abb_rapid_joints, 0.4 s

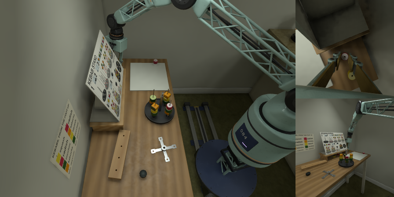R joints 47 64 64 11 54 -101, 744 -700 30, 10 11 -99, 73 -68 0, 29. Torso joints 158. Base. Camera 821 286 874, -20 -61 -77, -96 26 5
MoveAbsJ [47.4,63.5,63.9,10.7,53.7,-100.7], vmax, fine, tool0;
g_MoveTo 29.1;
Set_torso [157.7];
Set_base [0.0,0.0,0.0];

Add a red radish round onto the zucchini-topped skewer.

MoveAbsJ [47.5,62.9,64.0,10.7,54.3,-100.8], vmax, fine, tool0;
g_MoveTo 0.0;
Set_base [0.1,0.1,0.0];
